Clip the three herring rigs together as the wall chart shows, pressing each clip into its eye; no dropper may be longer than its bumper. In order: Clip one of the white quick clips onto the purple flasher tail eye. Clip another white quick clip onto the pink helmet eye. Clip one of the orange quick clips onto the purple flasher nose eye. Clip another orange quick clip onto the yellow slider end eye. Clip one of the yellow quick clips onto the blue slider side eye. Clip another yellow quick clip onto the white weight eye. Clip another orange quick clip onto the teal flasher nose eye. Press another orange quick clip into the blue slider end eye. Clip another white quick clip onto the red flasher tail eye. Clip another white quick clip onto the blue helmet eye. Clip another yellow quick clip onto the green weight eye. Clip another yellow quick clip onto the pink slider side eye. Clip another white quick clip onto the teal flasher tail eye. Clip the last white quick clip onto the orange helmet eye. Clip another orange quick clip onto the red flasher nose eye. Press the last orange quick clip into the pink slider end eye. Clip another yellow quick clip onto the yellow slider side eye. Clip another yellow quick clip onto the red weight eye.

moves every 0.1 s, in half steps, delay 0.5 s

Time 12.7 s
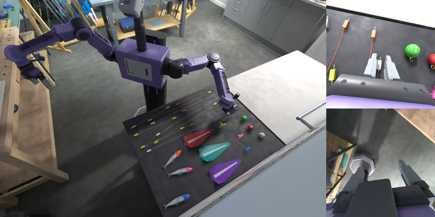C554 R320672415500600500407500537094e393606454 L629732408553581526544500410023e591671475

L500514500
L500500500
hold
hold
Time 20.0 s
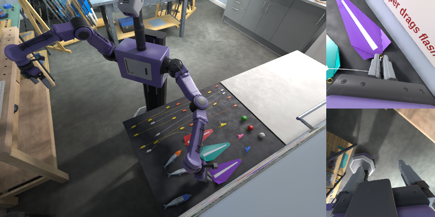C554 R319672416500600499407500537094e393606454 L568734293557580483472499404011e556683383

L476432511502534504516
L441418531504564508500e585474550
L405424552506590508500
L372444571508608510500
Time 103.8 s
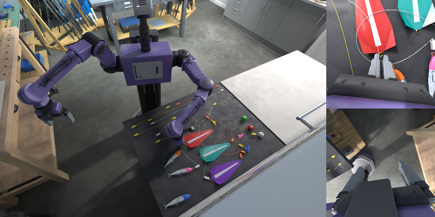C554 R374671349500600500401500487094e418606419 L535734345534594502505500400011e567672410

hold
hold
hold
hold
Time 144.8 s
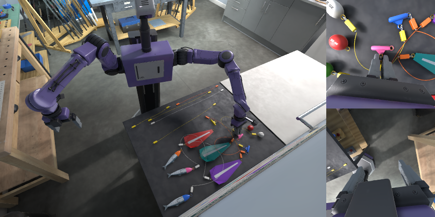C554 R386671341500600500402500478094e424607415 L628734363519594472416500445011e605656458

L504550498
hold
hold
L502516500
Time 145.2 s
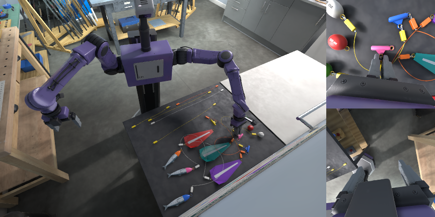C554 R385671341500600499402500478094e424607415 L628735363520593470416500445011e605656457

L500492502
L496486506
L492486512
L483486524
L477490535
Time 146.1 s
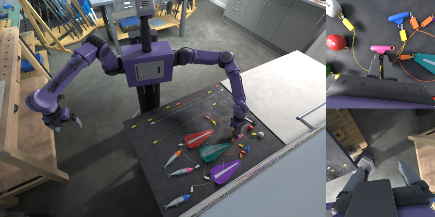C554 R386672340500600500402500478094e424607415 L628735363519594472416500445011e605656458

L488500516
L494502508
hold
hold
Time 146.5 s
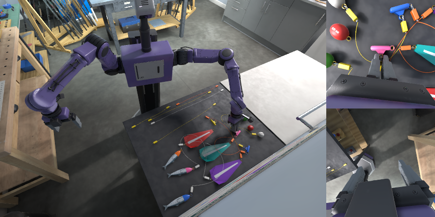C554 R385671341500600500402500478094e424607415 L624734369519594471416500445011e607656464

hold
hold
L500500502500500500510
L500500500500500500507
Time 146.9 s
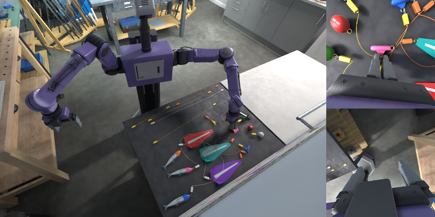C554 R385671341500600500402500478094e424607415 L622734372519594471416500445011e608656468

hold
L500500500
L500494502500498500500
L500464510500490500500
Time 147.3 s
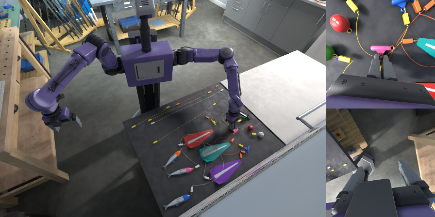C554 R386671341500600500402500478094e424607415 L622734372519594472416500445011e608656468

L499432526498478500516
L500416564496460498500
L499420604496444496500
L499442638496432496500
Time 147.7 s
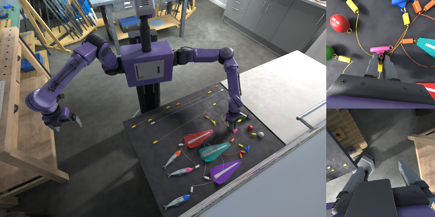C554 R386671340500600500402500478094e424607415 L622734372519594472416500445018e608656468

L496462654496426496500
L496482662498424494500e485626620
L496492664498424494500
L496498668500422494500
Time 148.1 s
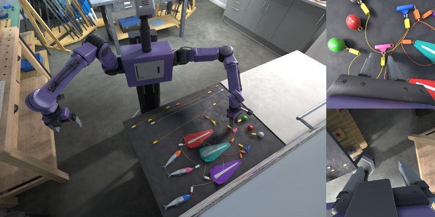C554 R386671340500600500402500478094e424607415 L622725378523594473424500435034e609656473

L498498672500422492500
L498500674502420492500
L500500674502420492500
L500502672502422492500
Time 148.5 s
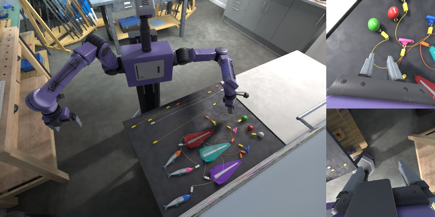C554 R386671341500600500402500478094e424607415 L622719401534592481453499412034e609671492

L500506668504422492500
L498522652504428494500
L499536630506436494500
L498546590504452496500
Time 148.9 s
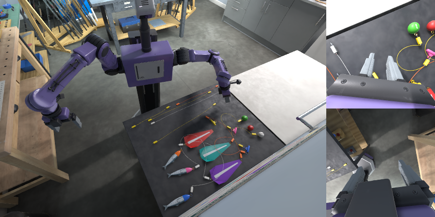C554 R386671341500600500402500478094e424607415 L621718427541591496492499400034e602686509

L499544552504468496500
L499532524504482498500
hold
hold
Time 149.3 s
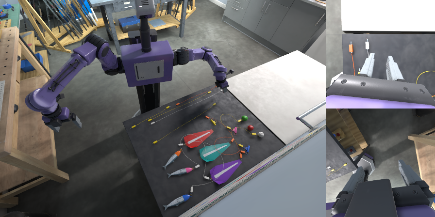C554 R386671341500600500402500478094e424607415 L621720452543590513532499405034e592689525

hold
hold
L520508511500500500489
L540518519
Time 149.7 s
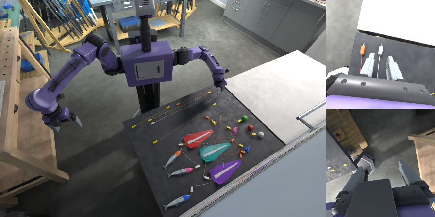C554 R386671341500600500402500478094e424607415 L621726460541588522548500412034e586690530

L555528527
L557534529
L543534523
L526532515
hold
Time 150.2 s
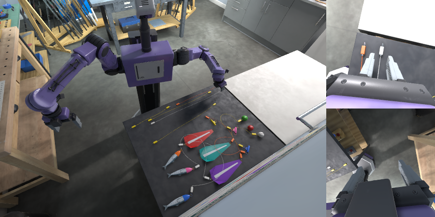C554 R386671341500600500402500478094e424607415 L621727461541588523548500413029e586690530

L504512502498502498477
L500504500
hold
L500500500500500500500
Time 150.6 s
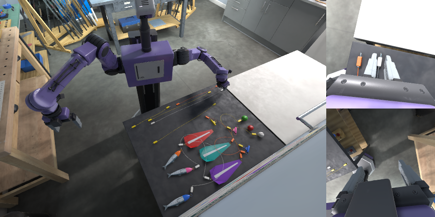C554 R386671341500600500402500478094e424607415 L629732465540589523549501413023e582694532

L500498500
L500482498
L500460494
L494422482500506500500
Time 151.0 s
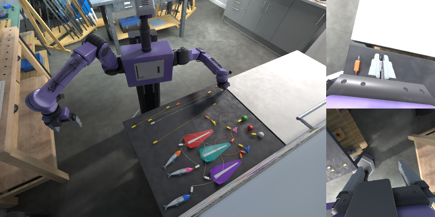C554 R386671340500600500402500478094e424607415 L631734466541588522548500412011e580696532

L485390466500510500500
L464376439500516500500
L442380417500518500500
L419400394502520500500e588402426
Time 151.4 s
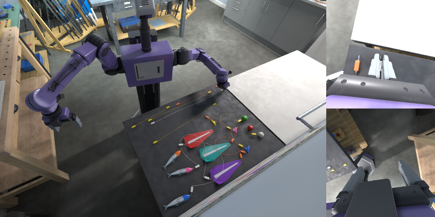C554 R386671340500600500402500478094e424607415 L631734466541588522548500412011e581696532

L403420384502520500500e588400406
L387444377502520502500e585410388
L375462377500520502500e573432368
L367476381500522502500
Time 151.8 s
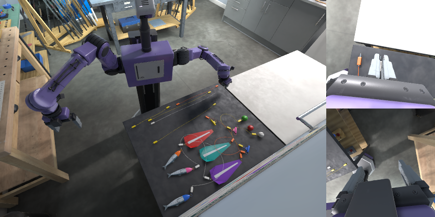C554 R386671341500600500402500478094e424607415 L629720462542588520544499410011e587689530

L361484386500522502500
L357492394500522502500
L353496398498522502500
L350498402498522502500e498448322
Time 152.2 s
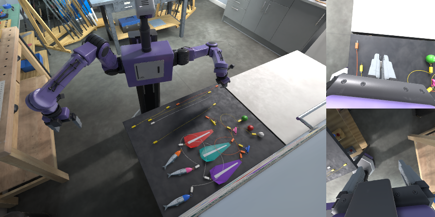C554 R386671341500600500402500478094e424607415 L616705445545588516535500406011e600674518

L350498402498522502500e480440321
L355498396500522502500e458432321
L363500389500522502500e440440326
L379500375500522502500e428452340
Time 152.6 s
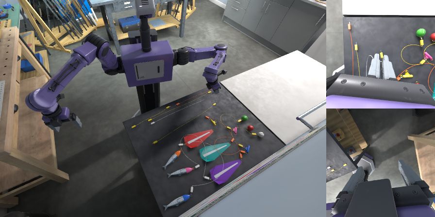C554 R386671340500600500402500478094e424606415 L595702427546588511524500403011e609666494

L395500361498522502500e420474354
L420502346498522502500
L444502335498524502500
L470502327498524500500
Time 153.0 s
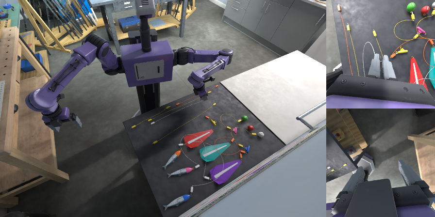C554 R386671341500600500402500478094e424606415 L573702411547588506512500401011e608658466

L490502322496524500500
L505504320496524500500
L513508320496526500500
L516520324496526500500
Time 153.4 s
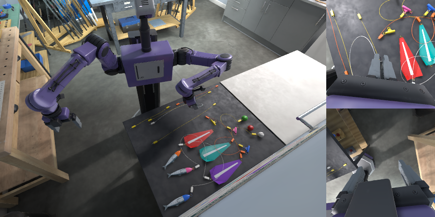C554 R386671340500600500402500478094e424607415 L556702391547588501501501400011e596651441

L516538328496526500500
L514568344496526500500
L511598366496526500500
L508618404496524498500
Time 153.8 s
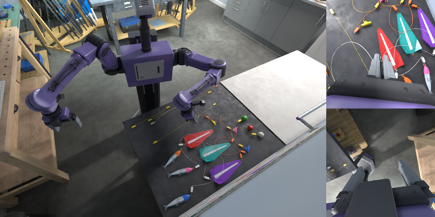C554 R386671340500600500402500478094e424607415 L552702364546589496489501401011e584652428

L506624440496520498500
L505604470
L502578488
L504546496
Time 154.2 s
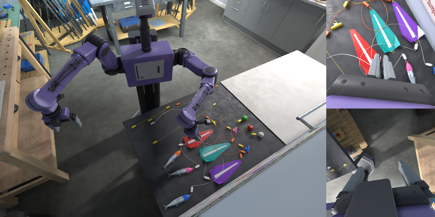C554 R386671340500600500402500478094e424607415 L554707337545589490476501403011e570657417

hold
hold
hold
hold
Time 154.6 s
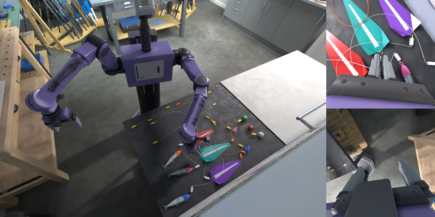C554 R386671340500600500402500478094e424607415 L555725325544589485465501406011e560669412

L500500500
hold
L504502498
L508506496
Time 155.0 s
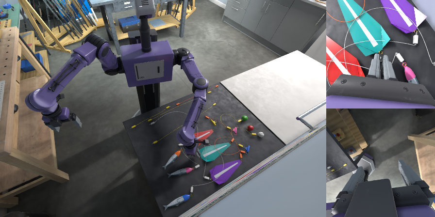C554 R386671340500600500402500478094e424607415 L555731325544588483464500407011e560672412

L512508496
L514512496
L512514496
L508518498
L504524498
L502528498
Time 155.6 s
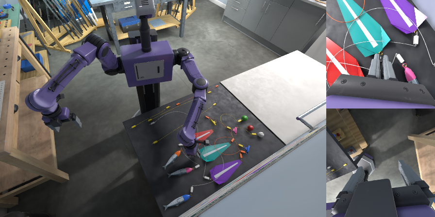C554 R386671340500600500402500478094e424607415 L556731324544588483464500407011e560672412

L504532496
L506542496
L508548494
L510556494
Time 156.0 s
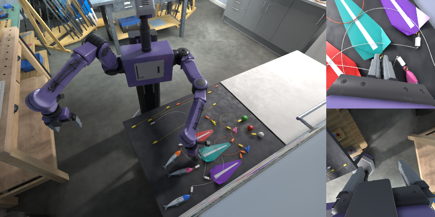C554 R386671340500600500402500478094e424607415 L558734324544588483464500407011e560673412

hold
L510550494
hold
hold
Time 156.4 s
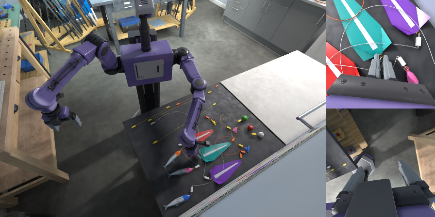C554 R385671342500600499402500478094e424606415 L557734324544588482464499407011e558675412

hold
L504516496
L500490500
L500486500
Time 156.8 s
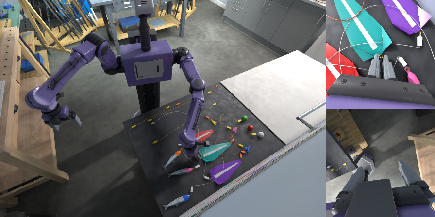C554 R385671342500600499402500478094e424607415 L558735324545588482464499407011e557675412

L498486500500500502510
L498488504500500500507
hold
hold
L500494500500504500500
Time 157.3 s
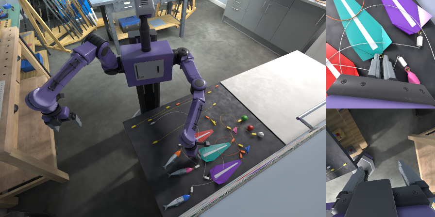C554 R385671341500600500402500478094e424607415 L558735324544588483464500407011e558675412

L494464506500516502500
L480430517502534502516e561468524
L453414545502560504500
L424422574504584504500
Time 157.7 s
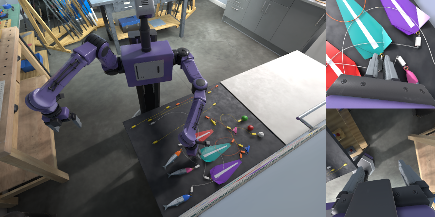C554 R385671341500600500402500478094e424607415 L557733324544588483464500407018e559674412

L400444597504600504500
L385466613506610504500
L377482619508614504500
L373492623508616504500
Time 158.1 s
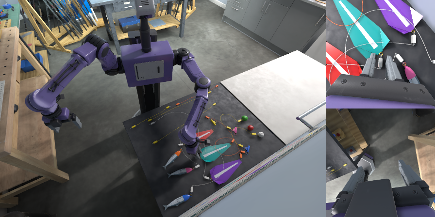C554 R386671340500600500402500478094e424607415 L556728325541589479455500411034e563671413

L371498623508616502500
L371502625510616502500
L369502623510618500500
L369502623508618500500e508508508
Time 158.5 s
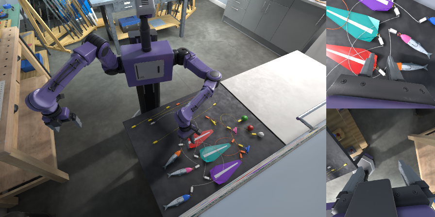C554 R386671341500600500402500478094e424606414 L541719339524590463417500445034e580667422

L371504623508618498500e496508496
L373508621508616498500e486510486
R500500500 L385522611506610498500e475512477
L400538596506600498500e475520475
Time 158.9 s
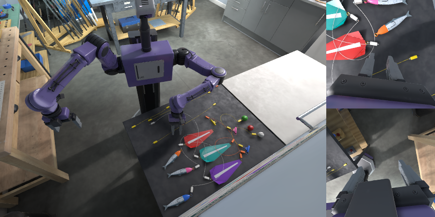C554 R386671341500600500402500478094e424606414 L521718358499591459400501504034e589667429

L430548568504576498500
L459548539504552498500
L482536518502528500500
hold
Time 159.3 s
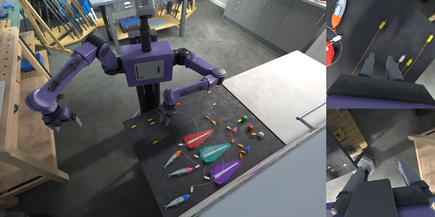C554 R386671341500600500402500478094e424607415 L504719374480593469417501555034e589667430

hold
hold
hold
L482508494500498500489
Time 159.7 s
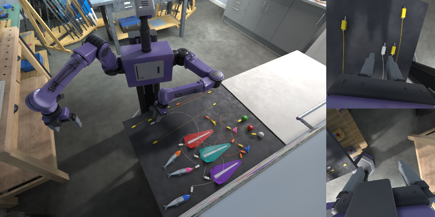C554 R386671340500600500402500478094e424607415 L491725386470594483451500587034e585670426

L464518485
L449528479500496500500
L445534477
L458534483
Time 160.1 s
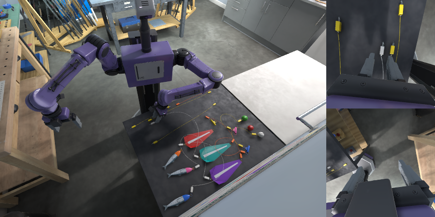C554 R386671340500600500402500478094e424607415 L490727387469594484454500589034e585671426

L476530491500498500500
L490520496
L498512500500498500477
L498504500
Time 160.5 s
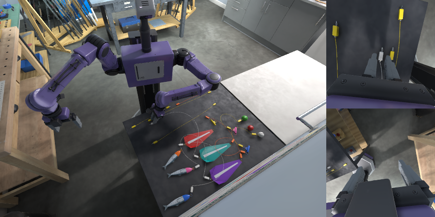C554 R386671341500600500402500478094e424607415 L485730384470594484453500588023e581672423

hold
hold
L500498500
L500484500
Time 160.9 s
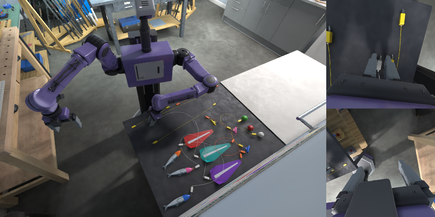C554 R386671340500600500402500478094e424607415 L481734383470594484452500588023e576675420

L502462498
L508426494500504500500
L518394486500506500500
L539378469500510500500
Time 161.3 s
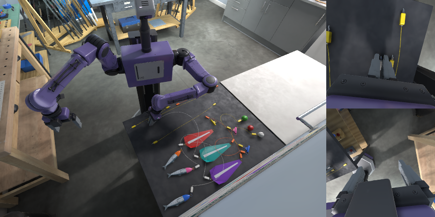C554 R386671340500600500402500478094e424607415 L481735383470594484452500588011e576675420

L561378450500510500500e529444521
L584398430500512500500e533460525
L602420417500512500500
L614448407500512500500
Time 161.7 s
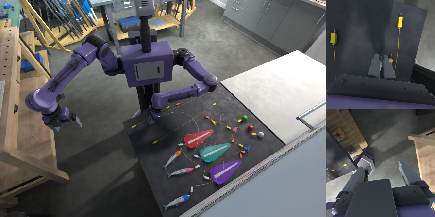C554 R386671340500600500402500478094e424607415 L481728382470594484453500588011e576673420

L621466399500510500500
L625484397500510500500
L627498397500510500500
L627512397500510500500
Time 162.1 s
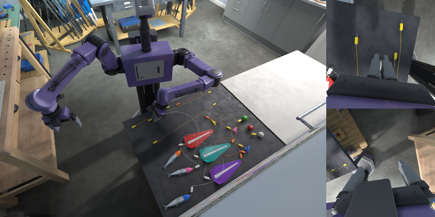C554 R385671341500600500402500478094e424607415 L491710375469594486458500591011e580664423

L625528399498512500500
L616552405498512498500
L604574415498512498500
L580596434498510498500
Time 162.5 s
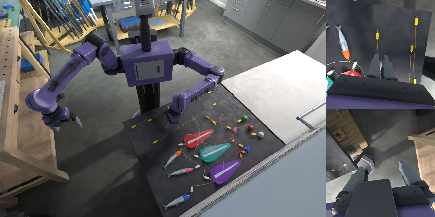C554 R386671341500600500402500478094e424606414 L509705359468594488463499593011e584661426

L553606457498508498500
L529594477
L512572490
L502544498
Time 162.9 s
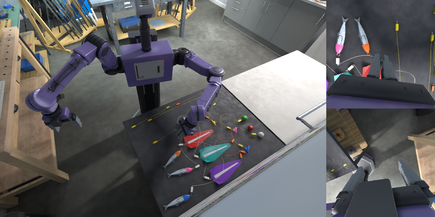C554 R386671341500600500402500478094e424606415 L528709344467594490469499595011e583662425

L500522500
L500508500500500500500
hold
hold
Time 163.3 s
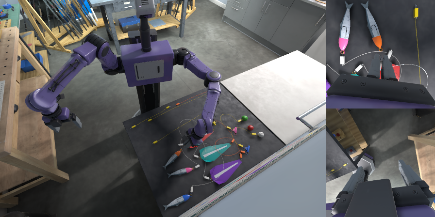C554 R386671340500600500402500478094e424606415 L537724337467594491473500596011e579667422

hold
L494500500
L488500500
L480500497
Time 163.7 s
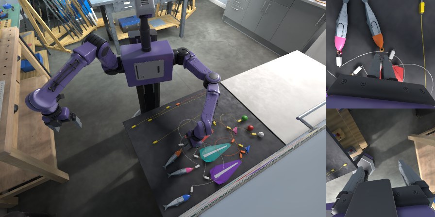C554 R386671340500600500402500478094e424606414 L537728336467594491473500596011e579670422

L478502497
L480508497
L486516498
L492522500
L496526500
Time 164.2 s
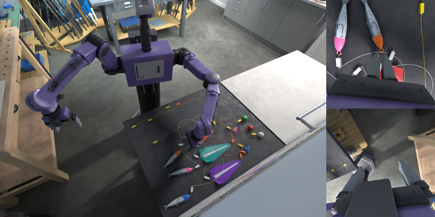C554 R386671340500600500402500478094e424606414 L536728336467594491473500596011e579670421

L498526500
L500526500
L500526500
L500528500
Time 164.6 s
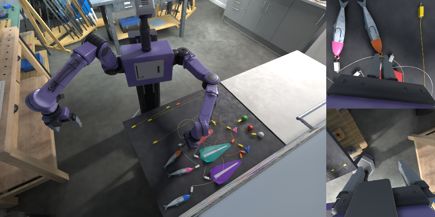C554 R386671340500600500402500478094e424606414 L533730336467594491473500596011e577671420

L500530498
L500538498
L500544498
L500550496
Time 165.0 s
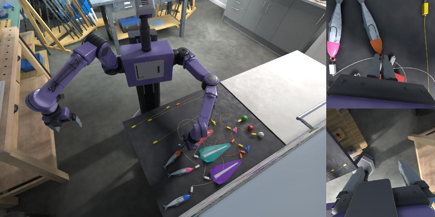C554 R386671340500600500402500478094e424606414 L533734336467594491473500596011e576672420

L500552498
hold
hold
hold
